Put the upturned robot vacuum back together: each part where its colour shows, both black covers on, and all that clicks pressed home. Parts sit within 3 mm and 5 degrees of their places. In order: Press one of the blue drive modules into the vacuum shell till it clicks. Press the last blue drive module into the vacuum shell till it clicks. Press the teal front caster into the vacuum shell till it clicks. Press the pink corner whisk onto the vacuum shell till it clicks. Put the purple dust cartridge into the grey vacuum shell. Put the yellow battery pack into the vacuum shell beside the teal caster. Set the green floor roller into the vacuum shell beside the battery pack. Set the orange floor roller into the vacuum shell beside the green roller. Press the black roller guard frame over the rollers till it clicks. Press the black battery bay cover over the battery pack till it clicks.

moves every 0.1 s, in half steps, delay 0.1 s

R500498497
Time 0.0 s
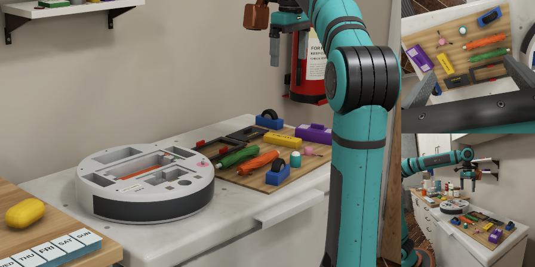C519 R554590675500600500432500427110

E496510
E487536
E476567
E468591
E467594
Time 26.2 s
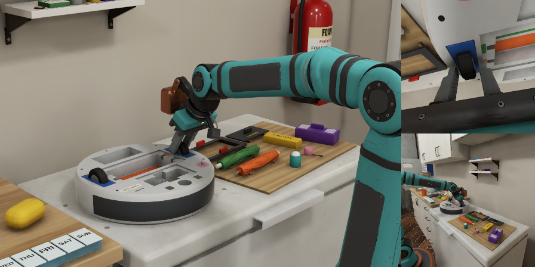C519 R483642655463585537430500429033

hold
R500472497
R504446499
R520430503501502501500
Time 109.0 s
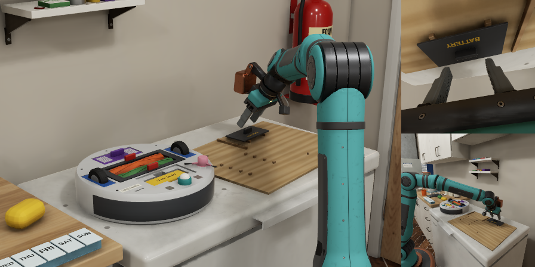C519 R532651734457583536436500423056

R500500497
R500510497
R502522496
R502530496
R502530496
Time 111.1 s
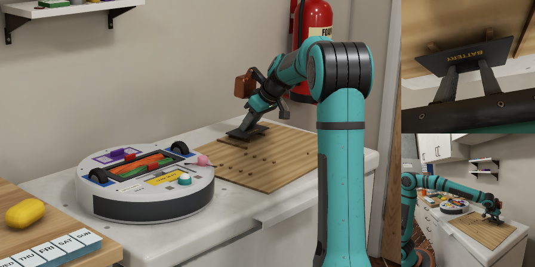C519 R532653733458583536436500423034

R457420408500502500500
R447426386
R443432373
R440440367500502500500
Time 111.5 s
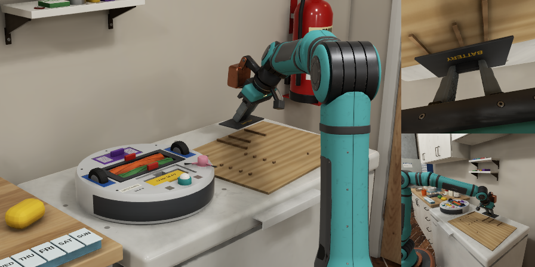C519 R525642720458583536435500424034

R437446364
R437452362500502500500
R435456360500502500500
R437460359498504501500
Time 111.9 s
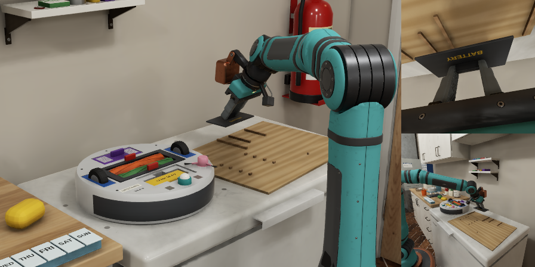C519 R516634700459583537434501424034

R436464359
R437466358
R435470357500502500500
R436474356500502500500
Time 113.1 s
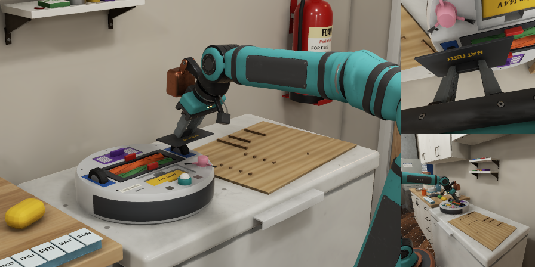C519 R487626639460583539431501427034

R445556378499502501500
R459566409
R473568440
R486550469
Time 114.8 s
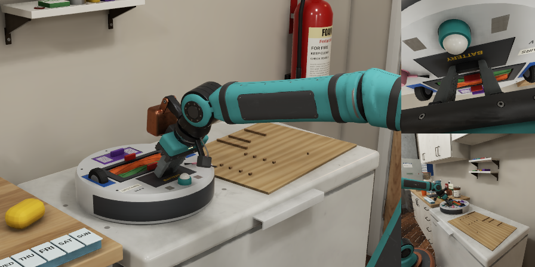C519 R476643616460582540430501428035

hold
hold
R497518503
R499504499
R500498497
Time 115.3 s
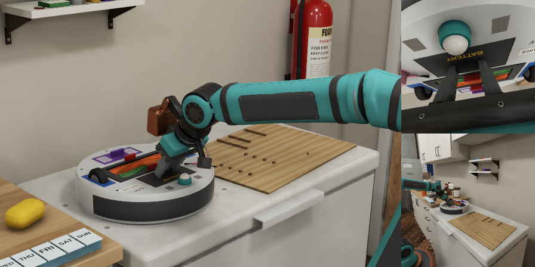C519 R476643616459582541430501428035

R500496497
R501494499
hold
hold
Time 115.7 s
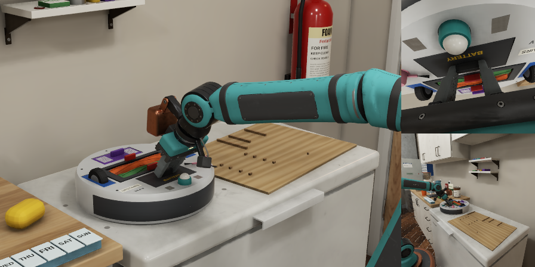C519 R476643616460582540430501429035

hold
R500494497501500499514
hold
hold
R501498499
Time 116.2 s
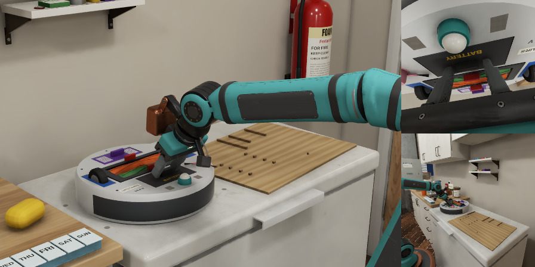C519 R476642616460582541430502429049

hold
hold
R501482499
R501466499
R503444497
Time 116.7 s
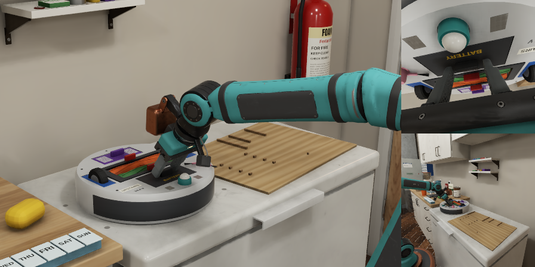C519 R476642616461582541430502429049

R506428497
R510408493499498499500
R516390490499498499510
R526378483497496500500
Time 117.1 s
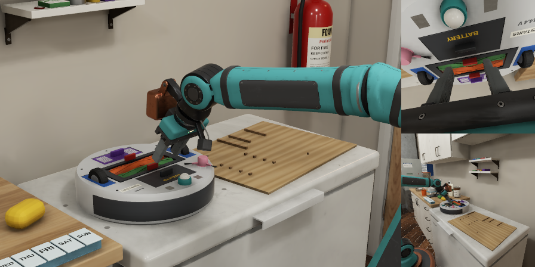C519 R477633616461582541430502428049

R537376475497494500510
R550382466497492500500
R558396459497490500500
R555426460497490500500
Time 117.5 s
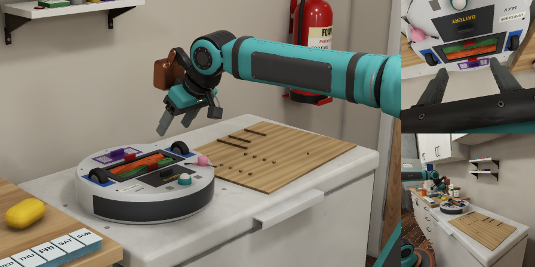C519 R482613612460583538433501426069

R549456464
R534480475499494498500
hold
R509496495500498500500
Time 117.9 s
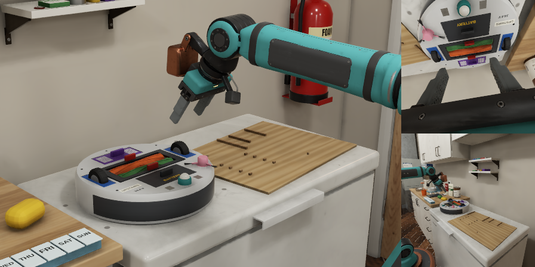C519 R489605607458584535436500423069

hold
hold
hold
hold
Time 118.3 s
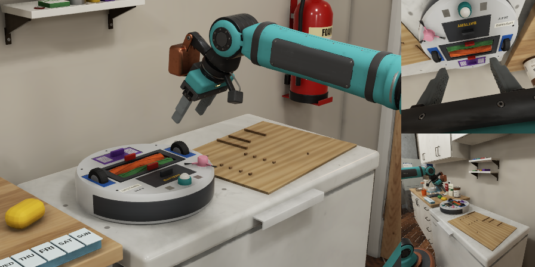C519 R490605607458584535436500423069

hold
hold
hold
hold
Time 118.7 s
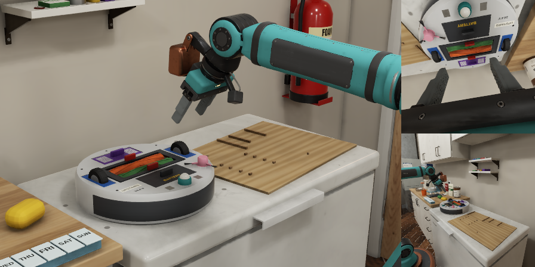C519 R490605607458584535436500423069

hold
hold
hold
hold
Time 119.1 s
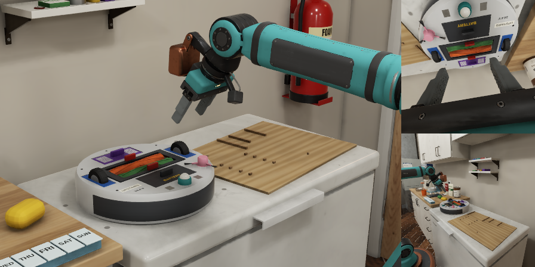C519 R490605607458584535436500423069

done
